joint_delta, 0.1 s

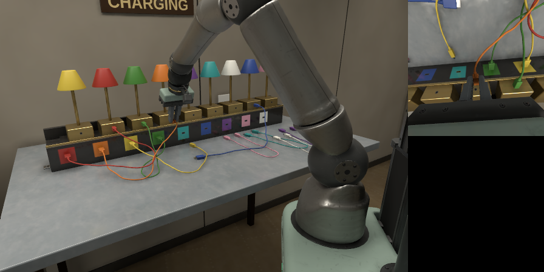R joints -10 27 -52 101 27 39 -7, 531 -313 127, 29 -30 -91, 71 70 0, 12. Torso joints 384. Base. Camera 178 584 377, 24 -92 -32, -97 -25 -3

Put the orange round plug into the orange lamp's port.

R513506507493507499492488 B500500500
